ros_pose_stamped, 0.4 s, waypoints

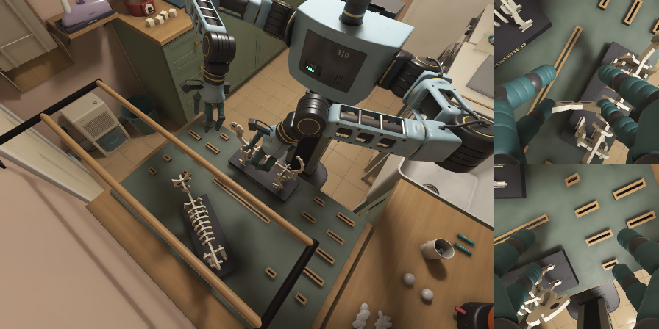R 485 -201 1117, 33 -6 -94, -40 -91 -8, 70, tips 19 -43 131, 19 43 131, -19 43 131, -19 -43 131. L 498 5 1118, 24 -43 -87, -88 -48 0, 35, tips 19 26 131, 19 -26 131, -19 -28 132, -19 28 131. Base. Camera 778 194 1661, -39 -30 -87, -63 78 1
right_pose: {position: {x: 0.4854, y: -0.2006, z: 1.1174}, orientation: {x: -0.963, y: 0.209, z: -0.171, w: 0.007}}
right_gripper: {position: 0.0703}
right_thumb: {thumb_x: 0.0186, thumb_y: -0.0433, thumb_z: 0.1313}
right_index: {index_x: 0.0186, index_y: 0.0432, index_z: 0.1314}
right_middle: {middle_x: -0.0186, middle_y: 0.0431, middle_z: 0.1310}
right_ring: {ring_x: -0.0186, ring_y: -0.0428, ring_z: 0.1313}
left_pose: {position: {x: 0.4980, y: 0.0049, z: 1.1183}, orientation: {x: 0.831, y: -0.494, z: 0.221, w: 0.128}}
left_gripper: {position: 0.0352}
left_thumb: {thumb_x: 0.0186, thumb_y: 0.0259, thumb_z: 0.1309}
left_index: {index_x: 0.0186, index_y: -0.0255, index_z: 0.1307}
left_middle: {middle_x: -0.0186, middle_y: -0.0281, middle_z: 0.1316}
left_ring: {ring_x: -0.0186, ring_y: 0.0276, ring_z: 0.1314}
base: {forward: 0.0000, left: 0.0000, turn_left: 0.000}

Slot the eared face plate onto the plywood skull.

right_pose: {position: {x: 0.5021, y: -0.2920, z: 1.0861}, orientation: {x: -0.977, y: 0.040, z: -0.210, w: 0.001}}
right_gripper: {position: 0.0706}
right_thumb: {thumb_x: 0.0186, thumb_y: -0.0435, thumb_z: 0.1313}
right_index: {index_x: 0.0186, index_y: 0.0441, index_z: 0.1310}
right_middle: {middle_x: -0.0186, middle_y: 0.0432, middle_z: 0.1309}
right_ring: {ring_x: -0.0186, ring_y: -0.0430, ring_z: 0.1311}
left_pose: {position: {x: 0.4480, y: -0.0985, z: 1.1515}, orientation: {x: 0.731, y: -0.631, z: 0.196, w: 0.168}}
left_gripper: {position: 0.0356}
left_thumb: {thumb_x: 0.0186, thumb_y: 0.0260, thumb_z: 0.1310}
left_index: {index_x: 0.0186, index_y: -0.0258, index_z: 0.1308}
left_middle: {middle_x: -0.0186, middle_y: -0.0172, middle_z: 0.1296}
left_ring: {ring_x: -0.0186, ring_y: 0.0181, ring_z: 0.1289}
